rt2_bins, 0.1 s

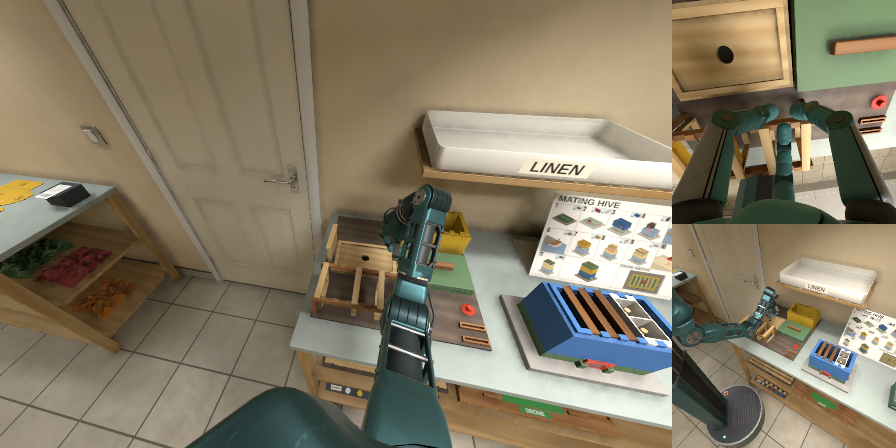R 500 342 1010, 9 -3 -100, 16 -99 5, 17, tips 0 -16 152, 14 8 153, -15 9 152. Base. Head 55 42. Camera 78 68 1543, 43 61 -67, 82 -57 0

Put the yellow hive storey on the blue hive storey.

0 133 127 127 130 125 121 223 128 126 128 130 129 127 127 129 128 128 128 128 128 128
